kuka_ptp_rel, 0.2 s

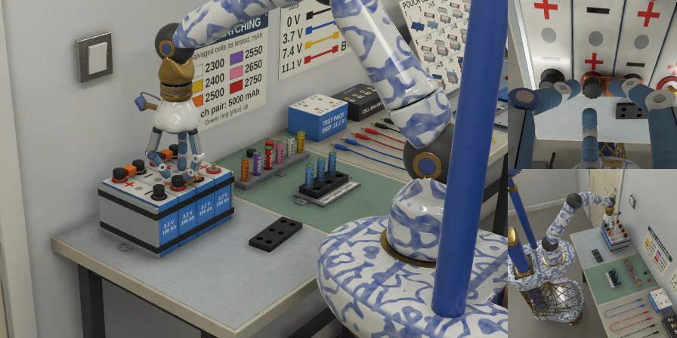R joints -10 31 6 93 -4 56 134, 537 122 156, 0 0 -100, -44 -90 0, 34, tips 0 -23 147, 21 16 148, -24 10 148. Torso joints 579. Base. Camera -502 1179 853, 57 -71 -43, -77 -63 2

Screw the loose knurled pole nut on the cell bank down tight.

PTP_REL {A1 3.22, A2 0.19, A3 4.47, A4 -0.01, A5 -2.76, A6 0.30, A7 -19.76}
GRIP(31.4)
SET_thumb({thumb_x 0.0, thumb_y 2.6, thumb_z -0.1})
SET_index({index_x -6.4, index_y -7.1, index_z -0.5})
SET_middle({middle_x 9.5, middle_y -1.7, middle_z -0.5})
